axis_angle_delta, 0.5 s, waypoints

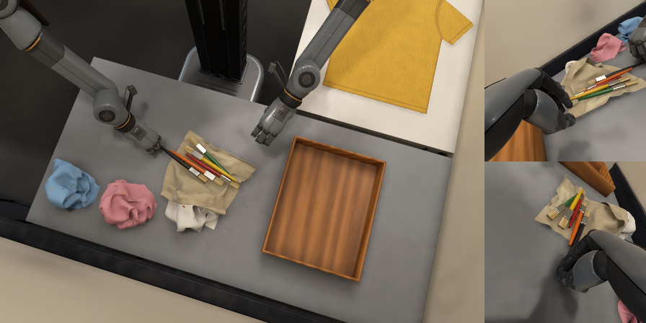R 464 -29 17, -3 -9 -100, 34 94 -9, 0, tips 17 40 123, 24 52 124, 6 51 124, -13 52 121. L 362 303 128, 22 -25 -94, -95 16 -26, 10, tips 17 -34 124, 25 -60 124, 6 -60 125, -14 -61 121. Base. Camera 670 349 1165, -19 -6 -98, -30 95 0

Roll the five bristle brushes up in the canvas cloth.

right position: 0.7 1.8 0.0; thumb: 0.1 0.3 -0.1; index: 0.0 -0.2 -0.1; middle: 0.0 -0.1 0.0; ring: 0.0 0.0 0.0
left position: 0.0 0.0 0.0; gripper: 1.0; index: 0.0 0.0 0.0; middle: 0.0 0.0 0.0; ring: 0.0 0.0 0.0
base: 0.0 0.0 0.0
